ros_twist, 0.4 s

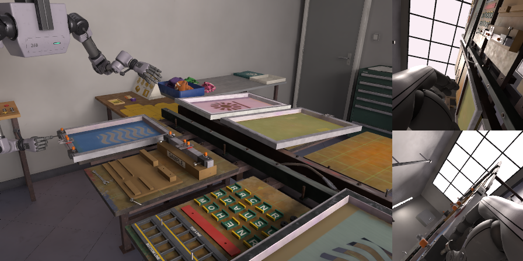R 93 -79 11, 36 93 1, 92 -36 18, 4, tips 14 32 124, 21 59 126, 5 43 73, -11 40 65, -27 38 58. L 428 413 282, 42 53 -74, -90 36 -26, 96, tips 15 12 123, 26 -105 124, 5 -106 125, -16 -106 122, -40 -102 103. Base. Camera 1662 -883 668, -54 76 -36, 81 58 0

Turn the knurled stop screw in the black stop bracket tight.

right_twist: {linear: {x: -0.004, y: 0.002, z: -0.001}, angular: {x: 0.54, y: 1.40, z: 0.01}}
right_gripper: {position: 0.001}
right_thumb: {thumb_x: 0.000, thumb_y: 0.008, thumb_z: -0.003}
right_index: {index_x: 0.000, index_y: -0.006, index_z: -0.006}
right_middle: {middle_x: 0.000, middle_y: 0.000, middle_z: -0.006}
right_ring: {ring_x: 0.000, ring_y: 0.000, ring_z: -0.006}
right_little: {little_x: 0.000, little_y: 0.000, little_z: -0.003}
left_twist: {linear: {x: 0.000, y: 0.000, z: 0.000}, angular: {x: 0.00, y: 0.00, z: 0.00}}
left_gripper: {position: 0.096}
left_thumb: {thumb_x: 0.000, thumb_y: 0.000, thumb_z: 0.000}
left_index: {index_x: 0.000, index_y: 0.000, index_z: 0.000}
left_middle: {middle_x: 0.000, middle_y: 0.000, middle_z: 0.000}
left_ring: {ring_x: 0.000, ring_y: 0.000, ring_z: 0.000}
left_little: {little_x: 0.000, little_y: 0.000, little_z: 0.000}
cmd_vel: {linear: {x: 0.000, y: 0.000}, angular: {z: 0.000}}
